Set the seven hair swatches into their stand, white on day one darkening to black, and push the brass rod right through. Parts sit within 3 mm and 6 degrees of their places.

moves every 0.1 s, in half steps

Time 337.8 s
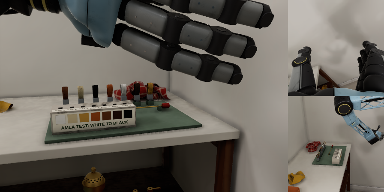C512 R521491329598515512505542409152t500408676i530590678m500590678r470590678e382398360

hold
R500504500
R500514500e500514500
R500526500e500528500
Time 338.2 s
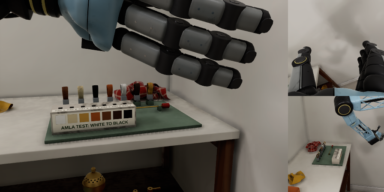C512 R521493329598515512505541409152t500408676i530590678m500590678r470590678e382399360

R500540500e500540500
R500550500e500550500
R500554500e502554499
R500550500e500550500
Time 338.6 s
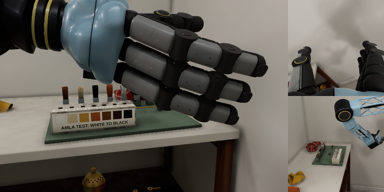C512 R521503329598515512505541409152t500408676i530590678m500590678r470590678e382408359

R500546500e500546500
R500546500e500546500
R500546500e500546500
R500544500e500544500
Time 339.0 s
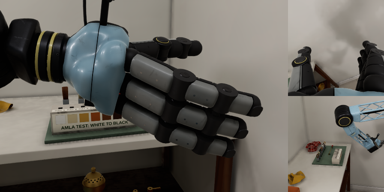C512 R520512329598515512505541409152t500408676i530590678m500590678r470590678e382418359

R500542500e500542500
R500540500e500542500
R500544500e500544500
R500546500e500546500
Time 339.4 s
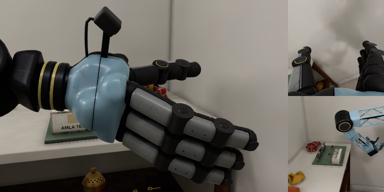C512 R520521329598515512505541409152t500408676i530590678m500590678r470590678e382426359

R500546500e500546500
R502540499e498540501
R500528500e498528501
R500512500
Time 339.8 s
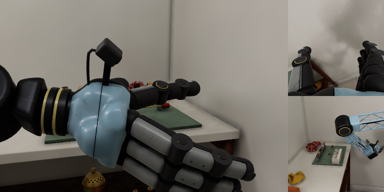C512 R520528329598515512505541409152t500408676i530590678m500590678r470590678e382435360

hold
hold
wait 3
Ri500504498r500504498
Ri500515493r500515493
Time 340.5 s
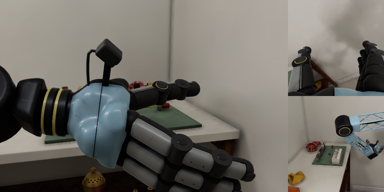C512 R521528329598515512505541409152t500408676i530591678m500590678r470591678e382435360

Ri500522489r500522489
Ri500523487r500523487
Ri500518488r500518488
Ri500511491r500511491
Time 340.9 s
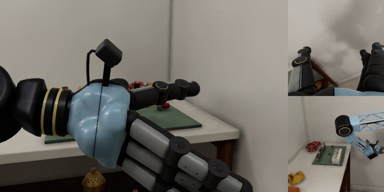C512 R521528329598515512505541409152t500407676i530615665m500590678r470615665e382435360

Ri500509493r500509493
Ri500506494r500506494
Rt500501500m500499500
R499500503t500505500i500502498m500496500r500502498
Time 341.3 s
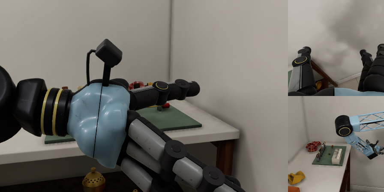C512 R521528329598515512505541409152t500407676i530623658m500590678r470623658e382435360

R498500505500498500500t500508500m500492500
R495500512499496503500t500510500m500490500
R493500520497492504500t500511500m500490500
R489498534496488505500t500509499m500490499
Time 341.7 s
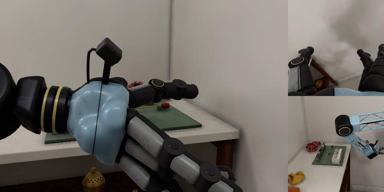C512 R520528331598516514507541409138t500418676i530625657m500579679r470625657e381434359

R486498545494484506500t500508499m500489499
R482498558493480508500t500506499m500489499
R480498571491478509500t500506500m500490500
R476498584490474510500t500507500m500489500
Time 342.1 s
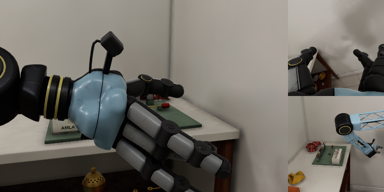C512 R517528343594522526516537409116t500426676i530625657m500566678r470625657e378429357

R473496595488470511500t500508500m500489500e496456500
R471496601486468512500t500509500m500488500e503450501
R471496608484468513500t500509500m500488500e509440504
R468494612484472511500t500509500m500488500e514434504
